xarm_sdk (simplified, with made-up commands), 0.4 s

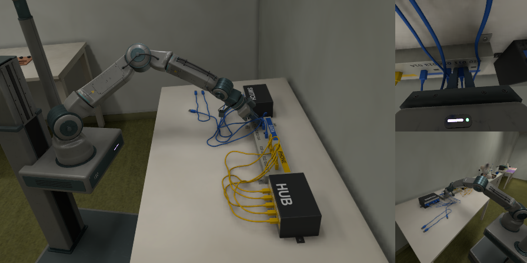R 792 257 54, 66 13 -74, -21 98 -1, 13. Base. Camera 849 -990 816, -22 81 -54, 98 21 -8
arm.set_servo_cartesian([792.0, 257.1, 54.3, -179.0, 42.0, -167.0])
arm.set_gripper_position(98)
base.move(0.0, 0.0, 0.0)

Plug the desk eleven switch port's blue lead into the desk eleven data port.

arm.set_servo_cartesian([792.3, 256.1, 56.2, -178.9, 41.7, -166.9])
arm.set_gripper_position(175)
base.move(0.1, 0.0, 0.0)
